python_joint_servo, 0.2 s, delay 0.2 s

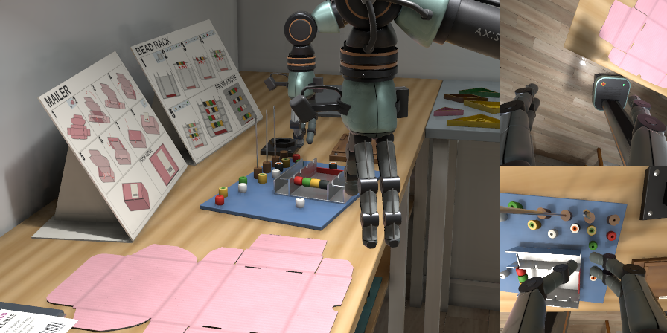R joints -10 42 78 48 -72 105, 345 -499 83, 0 7 -100, -42 -90 -6, 17, tips 0 -18 145, 12 17 146, -12 17 146. L joints -1 36 115 38 -109 105, 396 363 262, 0 0 -100, 0 -100 0, 126, tips 0 75 145, 12 -74 147, -12 -74 147. Torso joints 931. Base. Camera 586 1206 599, -7 -95 -32, -100 8 -2
right.servo_j([-0.178, 0.733, 1.362, 0.844, -1.249, 1.834])
right.gripper.move(0.017)
right.move_thumb(0.000, -0.018, 0.145)
right.move_index(0.012, 0.017, 0.146)
right.move_middle(-0.012, 0.017, 0.146)
left.servo_j([-0.024, 0.621, 2.002, 0.662, -1.894, 1.830])
left.gripper.move(0.126)
left.move_thumb(0.000, 0.075, 0.145)
left.move_index(0.012, -0.074, 0.147)
left.move_middle(-0.012, -0.074, 0.147)
torso.move(0.931)
base.move(0.000, 0.000, 0.000)

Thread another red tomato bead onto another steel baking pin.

right.servo_j([-0.070, 0.737, 1.108, 0.857, -1.161, 1.621])
right.gripper.move(0.018)
right.move_index(0.012, 0.016, 0.147)
left.servo_j([-0.026, 0.623, 2.002, 0.664, -1.892, 1.831])
